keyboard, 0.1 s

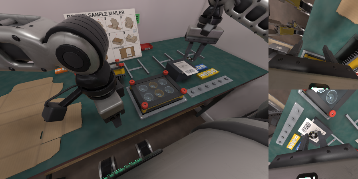R 267 226 394, 0 100 0, -96 0 28, 31. L -70 265 126, 0 100 1, -54 0 84, 70. Base. Head -23 50. Camera 373, 0 77 64, 100 0 0

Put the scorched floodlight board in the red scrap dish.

R> a1 x2 B 0 0 3.0
